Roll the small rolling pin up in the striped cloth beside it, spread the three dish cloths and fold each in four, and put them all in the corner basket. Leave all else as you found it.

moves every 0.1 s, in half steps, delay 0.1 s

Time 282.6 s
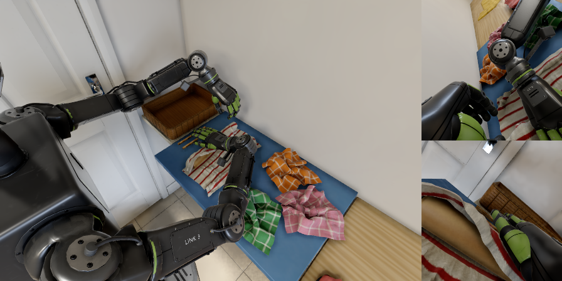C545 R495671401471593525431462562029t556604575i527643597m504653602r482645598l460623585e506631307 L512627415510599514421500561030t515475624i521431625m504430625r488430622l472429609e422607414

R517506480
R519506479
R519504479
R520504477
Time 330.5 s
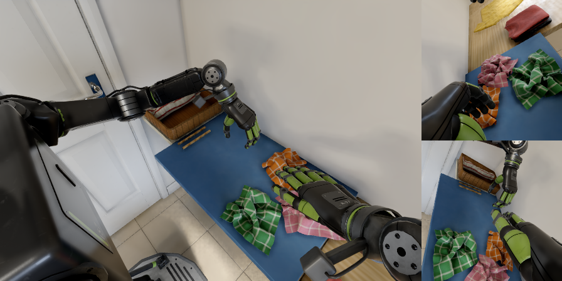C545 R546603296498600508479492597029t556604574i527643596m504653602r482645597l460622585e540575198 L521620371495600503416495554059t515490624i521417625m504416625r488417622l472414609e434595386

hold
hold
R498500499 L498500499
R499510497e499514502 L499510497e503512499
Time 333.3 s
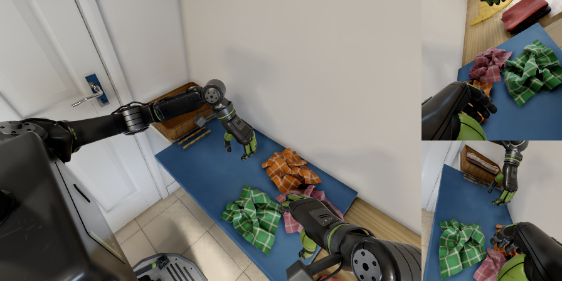C545 R545620297498600507480493598077t515502625i521592625m504595625r487596621l472596607e540589198 L520634369496600503415495552038t515480625i521427625m504427625r488427622l472424609e433609386

R481562519496504499500t500512499i500487500m500488500r500488500l500488502 L477508453499484497500t501490498i500505499m500502499
R481564519496504499500t500514500i500487500m500488500r500488500l500487501 L478508451499484497500t500499500i500501500m500501500
R481564519494506498500t500513500i500488500m500488500r500488500 L478508451499484497500t501490498i500506499m500504499
R483564522494506498500t500510500i500494500m500488500r500488500l500492499 L478510451499484497500t500502501i500500501m500501501
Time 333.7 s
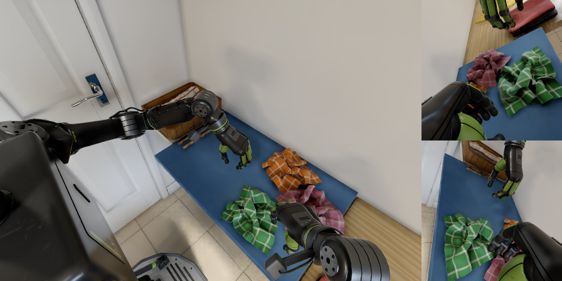C545 R542633300499600504483496598048t515516624i521577625m504581625r487582622l473580610e540595201 L516636358498600501409497542029t515474624i521431625m504430625r488430622l472428610e428614385

R481564521496504499500t500501500i500496500m500490500r500493500l500497500 L478510451499484497500t500494499i500502500m500501500
R481566521496504499500t500501500i500496500m500495500r500495500l500496500 L478508451499484497500t499504501i500498501
R484562516496504499500t500502500m500498500r500497500l500497500 L479508453499484497500
R491558508t500504500i500498500 L480508458499486497500
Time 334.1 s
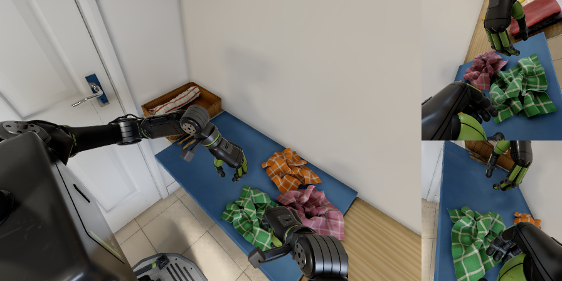C545 R538649305500600500487500599033t515522624i521570625m504570625r487571622l472574609e539605207 L511638347500600500404500529027t515474624i521432626m504431625r488430622l472428610e425620382

R497550503t500502500l500498500 L482506463498488499500t500502500
R497540501t500505499i500497499m500498499 L486502470500492500500
R497524501t500499500i500501500m499500500 L491502482500494500500
Rt500505499i500498500m500499500r500494500l500495500
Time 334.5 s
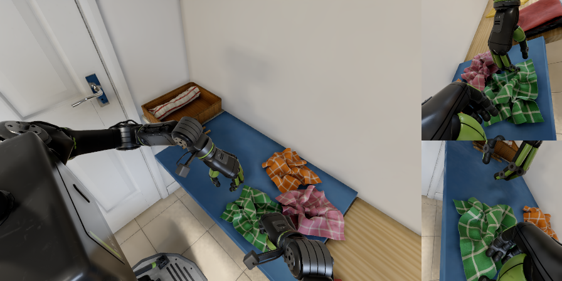C545 R537658305500600500487500599027t515526624i521568625m504569625r487570622l472572609e538608207 L509640341500600500403500522029t515475624i521431626m504431625r488430622l472428610e425623380

Rt500498501i500501501m500500501r500499500l500500499 L496500499
Rr500501500l500501500
hold
hold
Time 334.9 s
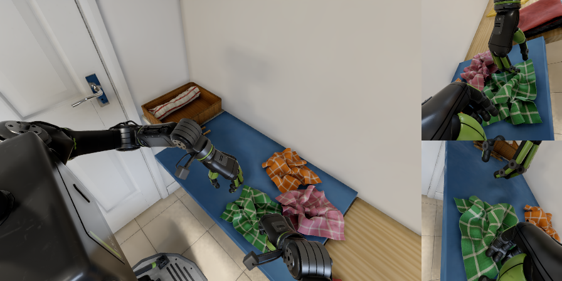C545 R538659305500600500487500599029t515525625i521569626m504569626r487569622l472572609e538609207 L509640340500600500402500522030t515476624i521431626m504431625r488430622l472428610e425623379

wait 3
R498506499
R498516499
R498522499
R498522499
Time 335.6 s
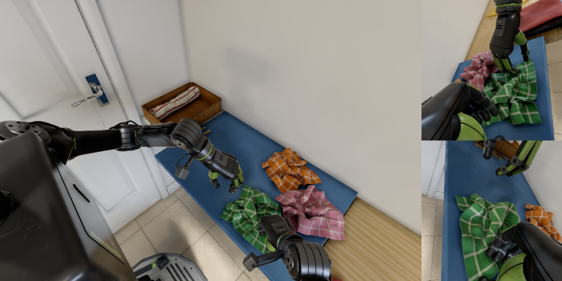C545 R538662305500600500487500599030t515524625i521569626m504569626r487570622l472572609e537609207 L509640340500600500402500522030t515476624i521431626m504431625r488430622l472428610e425623379

hold
R496508499i500501500m500501500
hold
Rm500502500
Rt500506500i500495500m500496501r500495500l500495500
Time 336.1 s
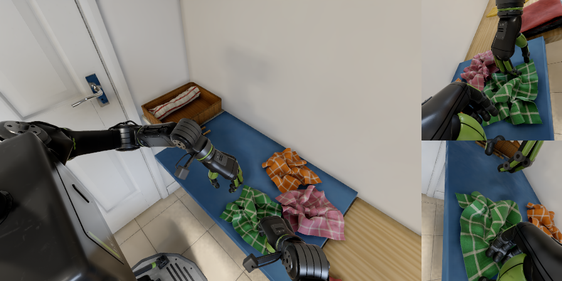C545 R538662305500600500487500599030t515524625i521568625m504569625r487570622l472572609e537610208 L509640340500600500402500522030t515476624i521431626m504431625r488430622l472428610e425623379

hold
Ri500495500m500496500r500495500l500495500
Rt500505500i500495500m500495500r500495500l500494500
Rt500505500i500495500m500495500r500495500l500494500
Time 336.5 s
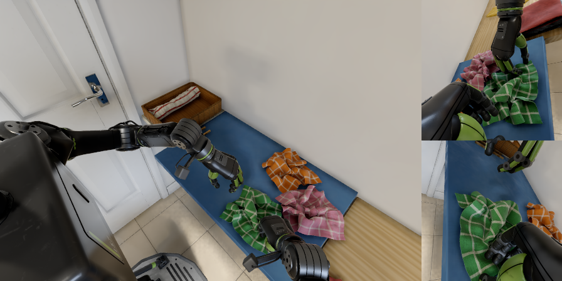C545 R538662306500600500487500599020t515529625i521564625m504564625r487565622l472566609e537610208 L509640340500600500402500522030t515476624i521431626m504431625r488430622l472428610e425623379

Rt500505500i500495500r500495500l501494500
Rt500506500i500494500m500496500r500494500l501494500
Rt500506500i500495500m500496501r500494500l500494500
Rt500506500i500494500m500496501r500494500l500494500
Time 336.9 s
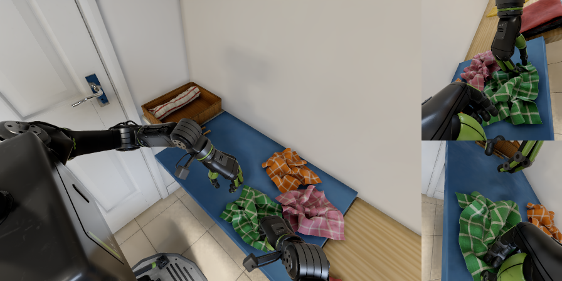C545 R538662306500600500487500599009t514534625i521557626m504558625r487558622l473558610e537610208 L509640340500600500402500522030t515476624i521431626m504431625r488430622l472428610e425623379

Rt501506499i500494499m500495500r500494500l500494500
Rt500507500i500494500m500495500r500494500l500494500
Rt500507500i500494499m500495500r500494500l500495500
Rt500502499m500499500
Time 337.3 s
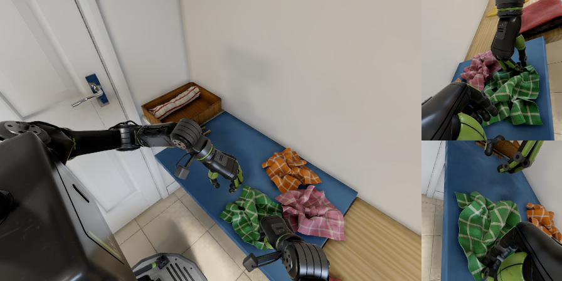C545 R538662306500600501487499599001t515538626i521553626m504554626r487550622l472551610e537610208 L509640340500600500402500522030t515476624i521431626m504431625r488430622l472428610e425623379

Rt501509497m500497499
Rt501518493i499490496m500494497
Rt502527490i498487495m500492497
Rt503528489i498486494
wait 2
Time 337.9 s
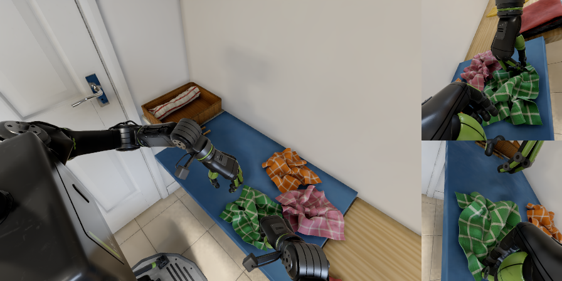C545 R538662306500600501487499599000t514538625i519552626m503554626r487548622l472549610e537610208 L509640340500600500402500522030t515476624i521431626m504431625r488430622l472428610e425623379

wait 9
R499500496
R500492494
R502484488
R506480481 L498496499
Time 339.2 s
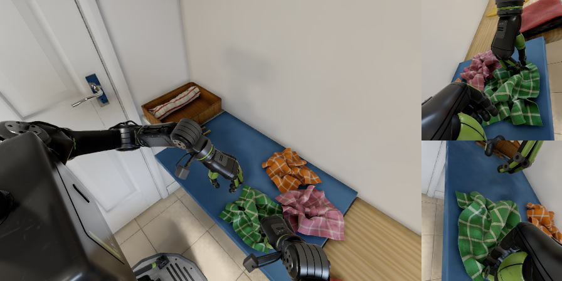C545 R538662305500600500487500599000t514539625i519552626m503554626r487547622l472549610e537609207 L509640340500600500402500522030t515476624i521431626m504431625r488430622l472428610e425623379

R510482474
R514486471
R516490469
R518492470
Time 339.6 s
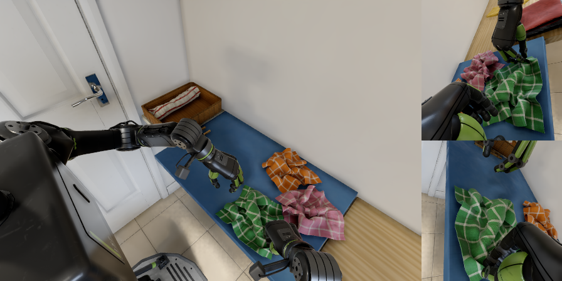C545 R541659300500600500487500599000t514539625i519552626m503554627r487547622l472549610e537605203 L509640340500600500402500522030t515476624i521431626m504431625r488430622l472428610e425623379

R516492469
R516490469
R515490473
R512492476
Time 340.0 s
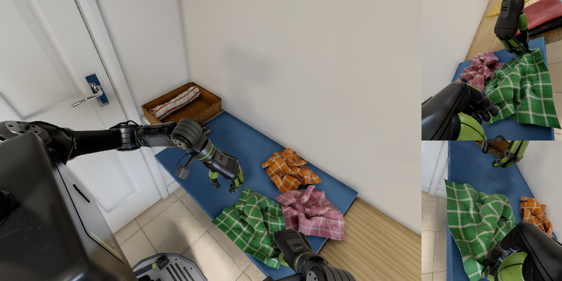C545 R545657293500600500487500599000t514539625i519552626m503554627r487547622l472549610e536599197 L509640340500600500402500522030t515476624i521431626m504431625r488430622l472428610e425623379

R509494480
R507494483
hold
hold
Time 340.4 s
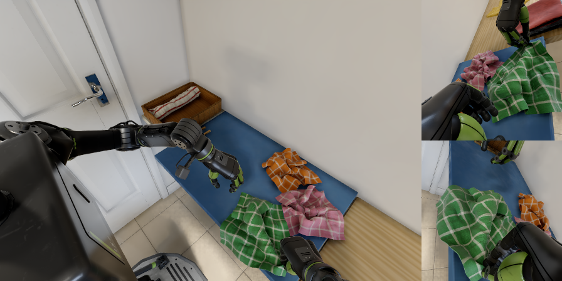C545 R547656289500600500487500599000t514539625i519552626m503554627r487547622l472549610e535595194 L509640340500600500402500522030t515476624i521431626m504431625r488430622l472428610e425623379

hold
hold
hold
hold
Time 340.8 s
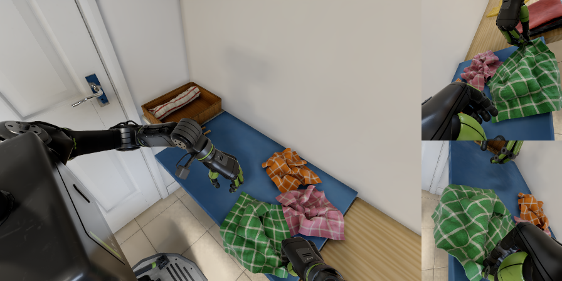C545 R547656289500600500487500599000t514539625i519552626m503554627r487547622l472549610e535595194 L509640340500600500402500522030t515476624i521431626m504431625r488430622l472428610e425623379

hold
L505500497501494498500t500499500i500501499r500501500l500501500
L514500496501486498500
R498498499 L523502493500480500500
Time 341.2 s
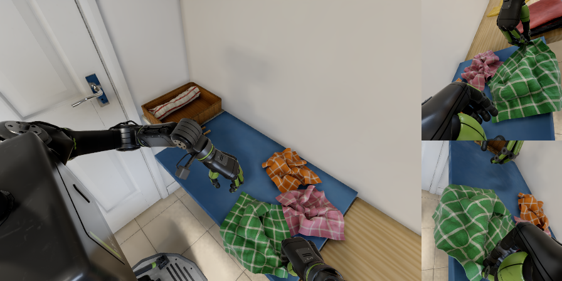C545 R547656289500600500487500599000t514539625i519552626m503554627r487547622l472549610e535595194 L510640340501600500402501520029t515475624i521431625m504431625r488430622l472428610e425623379

L530502491500476500500
L533502489500472500500
L533502489500472500500
L532502491501472498500
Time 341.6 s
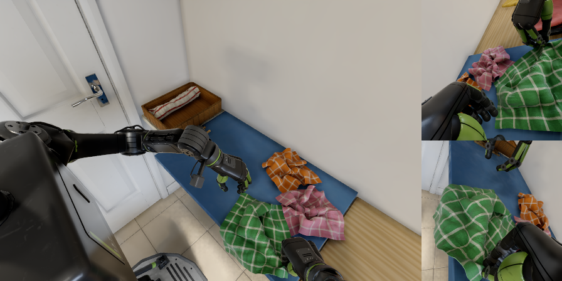C545 R548656289500600500487500599000t514539625i519552626m503554627r487547622l472549610e535595194 L517641338500600500400500500028t515475624i521432625m504431625r488431622l472429610e434625373

L532502491501472498500
L531502489500472500500
L531500489500472500500
L532500491503472499500
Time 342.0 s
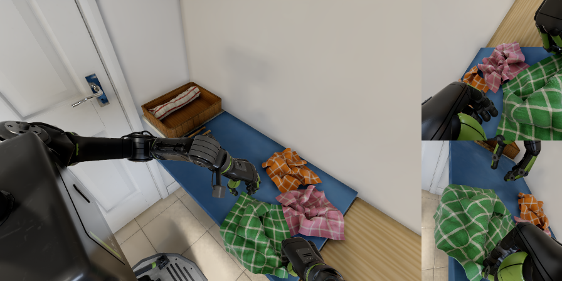C545 R547656289500600500487500599000t514539625i519552626m503554627r487547622l472549610e535595194 L523642336500600500402500482028t515475624i521432625m504431625r488431622l472429610e440626368

L532502491503472499500
L533502489500472500500
L533502489500472500500
L532502491501472498500e537480476
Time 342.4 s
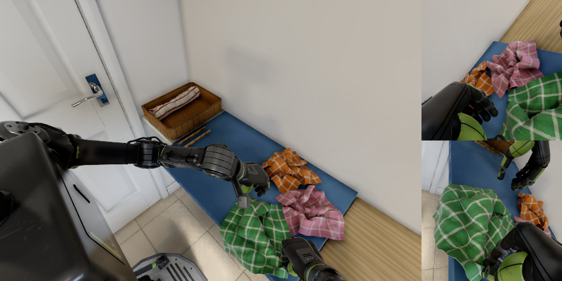C545 R548656289500600500487500599000t514539625i519552626m503554627r487547622l472549610e535595194 L532643334500600500409500459028t515475624i521432625m504431625r488431622l472429610e450625359

L532502491501474498500e538470487
L532504491500476500500e540466487
L535510490500478500500e539466483
L542522488501486498500e536464486
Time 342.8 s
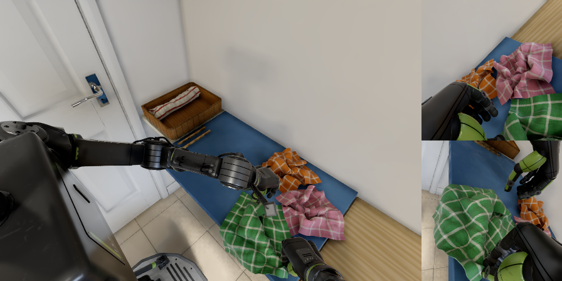C545 R547656289500600500487500599000t514539625i519552626m503554627r487547622l472549610e535595194 L540644332500600500418500443028t515475624i521432625m504431625r488431622l472429610e458618356

L546536487e533464488
L537544491e524472491
L521542494e517482493
L508538496e509488499
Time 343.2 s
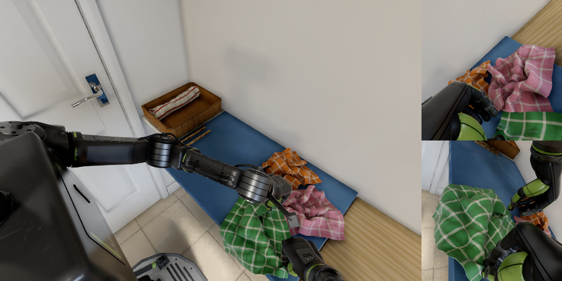C545 R548656289500600500487500599000t514539625i519552626m503554627r487547622l472549610e535595194 L548651330500600501421500439028t515475624i521432625m504431625r488431622l472429610e462613354

L500530500e505488504
L497516501e503492503
hold
hold
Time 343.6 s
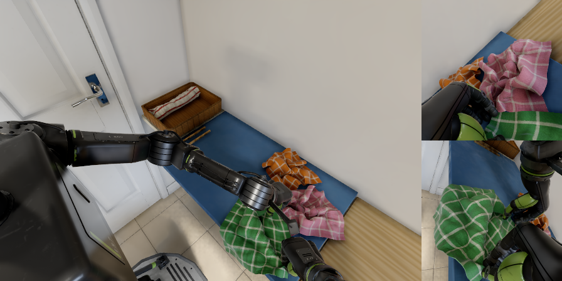C545 R547656289500600500487500599000t514539625i519552626m503554627r487547622l472549610e535595194 L549658329500600500421501439028t515475624i521432625m504431625r488431622l472429610e463611355

hold
hold
L497508501
L497518501e503498499
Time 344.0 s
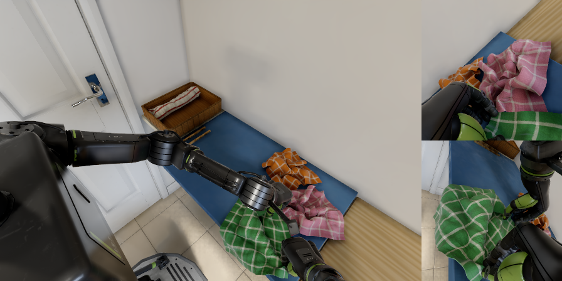C545 R548656289500600500487500599000t514539625i519552626m503554627r487547622l472549610e535595194 L549658329500600500420501439028t515475624i521432625m504431625r488431622l472429610e463611355

L496522499e504494499
L498518499e504494499
L496510499t500497499r500505500l500505500
L496508501t501493499i500502500m500501500
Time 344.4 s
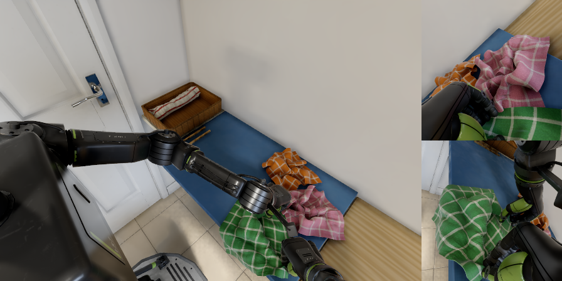C545 R547656289500600500487500599000t514539625i519552626m503554627r487547622l472549610e535595194 L550662329501600501420501439028t514475624i521432625m504431625r488431622l472429610e464610355

Lt502489498i500504500m500502500
Lt502490498m500502500
Lt501494499m500502500r500501500l500501500
Lt501495499i500504499m500503500r500502500l500502500
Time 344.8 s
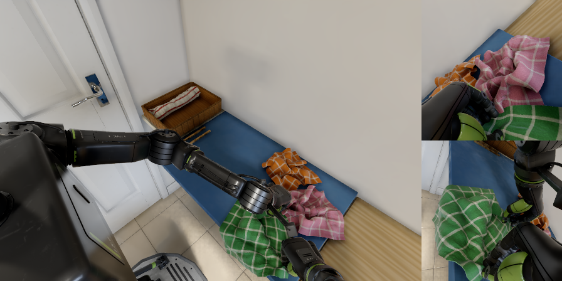C545 R548656289500600500487500599000t514539625i519552626m503554627r487547622l472549610e535595194 L550662329501600501420501439017t515466622i521434625m504433625r488436622l472434610e464610355

Lt501490497i500507498m500504499
L492506498t501488496i500509498m500505499r500503500l500503500
Lt501490496
L492504498t500494498i499505499m500503500r500503500l500503500
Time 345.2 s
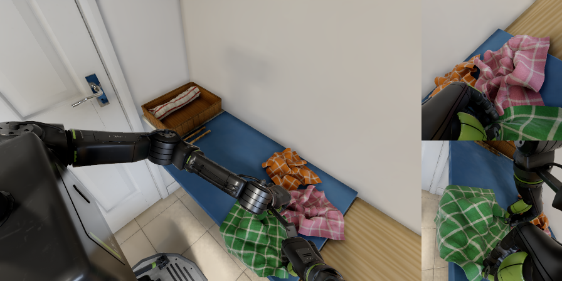C545 R548656289500600500487500599000t514539625i519552626m503554627r487547622l472549610e535595194 L550662329501600501420501439000t516455619i521441623m504439623r488438622l473436610e464610356

L492504498i499505499m500502500
L492504498t501495499m500502500r500502500l500502500
L492504498i500506499m500502500r500502500l500502500
L492504498t501494498i500507498m500502500r500502500l500502500
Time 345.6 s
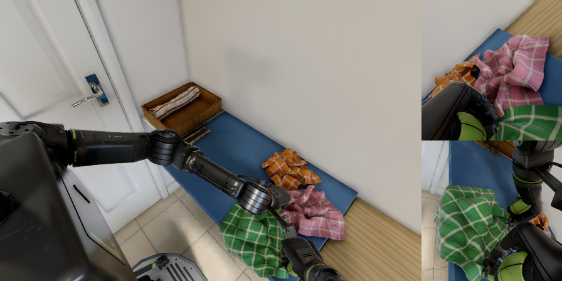C545 R547656289500600500487500599000t514539625i519552626m503554627r487547622l472549610e535595194 L549662329501600501420501439000t516453619i520442623m504441623r488441622l473439610e463610356

L492504498m500502500r500503500l500502500
L493504496t501494498i500507498m500502500l500502500
Lm500502500
L494504498499500502500t501494498r500501500l500502500
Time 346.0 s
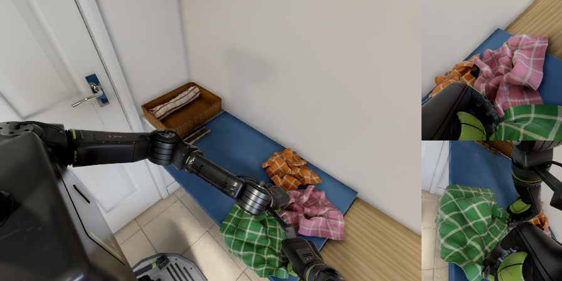C545 R547656289500600500487500599000t514539625i519552626m503554627r487547622l472549610e535595194 L549662328501600501420501439000t516452619i521443624m504444623r488444622l473442610e463610356

Lt501493498i499507498m500502500r500502500
Lt501493497l500502500
Lt501492497i499508497m500502499
R497492501 L494494500i500509497m500502499r500501500l500502500
R497486501 L494482500e506480506
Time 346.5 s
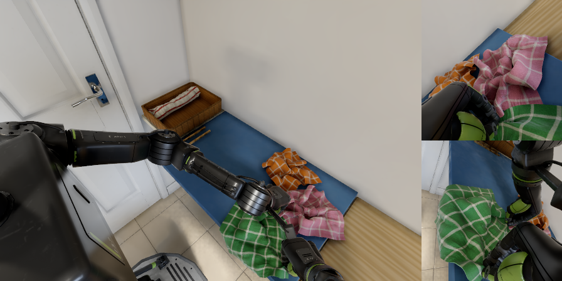C545 R547656289500600500487500599000t514539625i519552626m503554627r487547622l472549610e535595194 L548662328501600501420501439000t515451620i520443624m504446623r488446622l473444610e463610356

R495480503 L497466503e511466512
R493476502 L497454503t502492497m500502500r500501500e510466514
R493476502 L495452503e507474511
R496476501 L494452504i499510497e505478510
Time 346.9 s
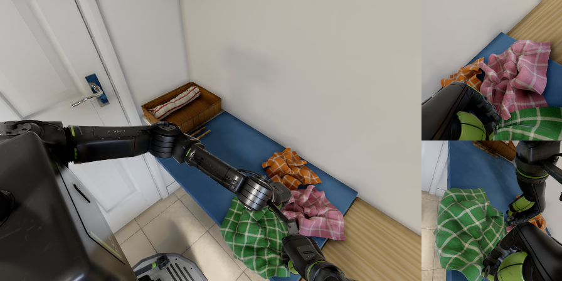C545 R547652289500600500487500599000t514539625i519552626m503554627r487547622l472549610e536593194 L548654329500600500420501439000t516451620i521443624m504446624r488447622l473445610e465604359

R497478501 L496462505t499507504i500502501m500502502r500506500l500505500e506480506
R497484501 L497474503t499506504i500503501l500506500e506478506
L497484501i500505500m500503501r500501499l500501499
Lt500501500i500503499m500501499
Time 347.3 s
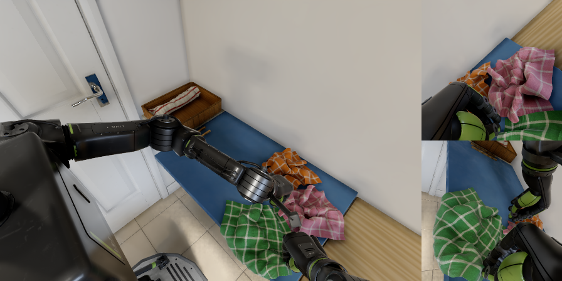C545 R547649289500600500487500599000t514539625i519552626m503554627r487547622l472549610e536592194 L548648329500600500420501439000t515457624i521445626m504448626r488452622l473450609e466600361

R496498501 L498498499t501491496i499507497m500504498l500497500
Lt501491497i499506498
Lt501497499i500503499m500502499
Lt501498500i500503499m500501500
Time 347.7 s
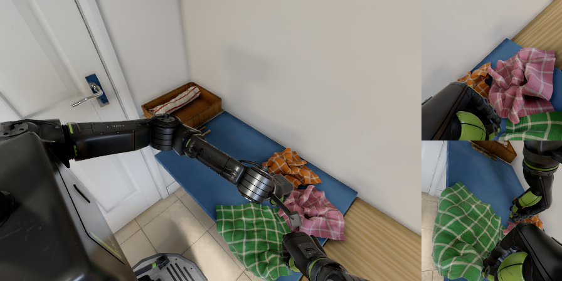C545 R547649289500600500487500599000t514539625i519552626m503554627r487547622l472549610e536592194 L548648329500600500420500439000t515456624i521446626m504450625r488449621l473447609e466600361

hold
hold
hold
hold
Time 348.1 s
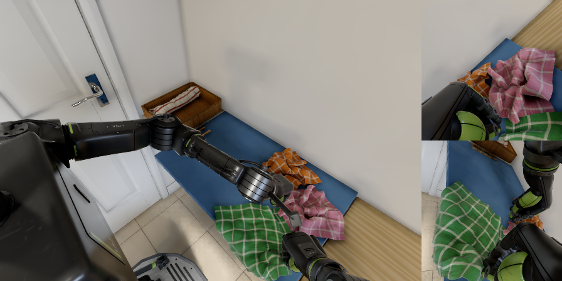C545 R547649289500600500487500599000t514539625i519552626m503554627r487547622l472549610e536592194 L548648329500600500420500439000t515456624i521446625m503449625r488449621l473447609e466600361

hold
L497498497500502500500
L494500494500504500500t500503500i500498500m500496500r500495501l499495501
L493504489501506498500t500515501i500487501m499484502r499484501l498487501
L493504489501508498500t500524501i500483501m500477501r500480501l499480500
L492504487501508498500t500522500i500482499m501482499r501486500l500485500
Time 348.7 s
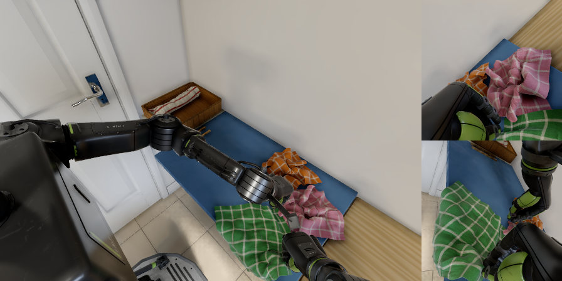C545 R547649289500600500487500599000t514539625i519552626m503554627r487547622l472549610e536592194 L548649328501600501419501442002t515460624i521443626m503444626r487443622l472441610e465600361

L491506489500508500500i500489499m501489498r501490499
L494510492500506500500r500493499l501494499
L496514494m500498500l501495499
L496516499
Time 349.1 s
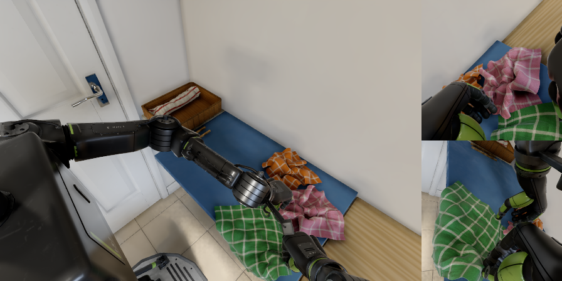C545 R547649289500600500487500599000t514539625i519552626m503554627r487547622l472549610e536592194 L547651326501600501416501446042t515482624i521425625m504425625r488425621l472425610e465602361

L498518499
L497520501
L498518499
L497516501
